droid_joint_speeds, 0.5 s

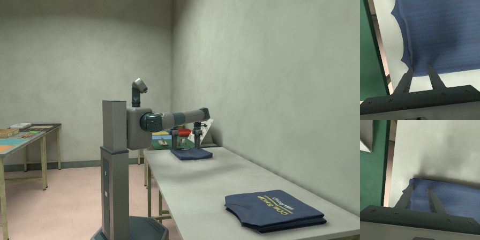R joints 97 3 -107 67 -77 77 80, 685 47 37, 0 0 -100, -31 -95 0, 47. L joints 85 34 -89 125 86 -91 72, 477 115 38, 0 0 -100, -31 -95 0, 48. Torso joints 611. Base. Camera -736 -1637 520, 58 80 -11, 81 -59 1

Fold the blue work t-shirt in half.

[-0.04, -0.01, -0.02, -0.02, -0.02, -0.03, 0.00, 0.65, -0.05, 0.00, -0.03, -0.01, -0.06, 0.02, -0.01, 0.65, 0.000, 0.000, 0.000, 0.000]
